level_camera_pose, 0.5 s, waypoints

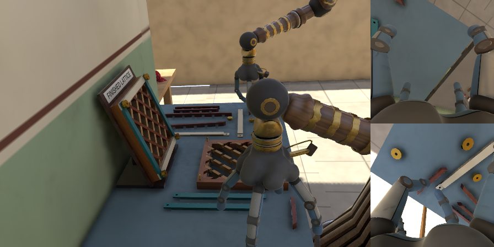R 257 645 1623, 0 100 0, -99 0 14, 20, tips 0 -20 179, 146 0 157, 0 20 178, -146 0 157. L 137 542 642, 0 100 0, 89 0 -46, 195, tips 0 110 179, 110 0 179, 0 -110 179, -110 0 179. Base. Camera 713, -4 42 91, 100 9 0
R564661656500600500401500514020t500500500i500500500m500500500r500500500 L534636411500600500589500454195t500500500i500500500m500500500r500500500 B500500500

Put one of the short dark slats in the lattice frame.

R565667659500600500401500515021i501500499
